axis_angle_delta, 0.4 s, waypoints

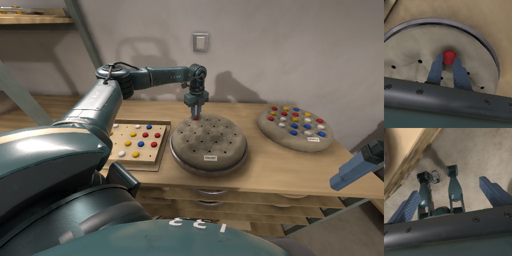R 324 -141 270, 0 0 -100, 0 -100 0, 110. L 550 360 98, -1 1 -100, 92 -39 -1, 20. Base. Head 36 40. Camera 98 51 472, 61 45 -64, 59 -80 0

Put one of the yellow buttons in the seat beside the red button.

right position: -0.1 0.0 0.1; rotation: -0.11 -0.84 0.53 0.1
left position: -14.8 3.6 1.7; rotation: -0.92 -0.28 0.28 0.3; gripper: 4.2
base: 0.0 0.0 0.0
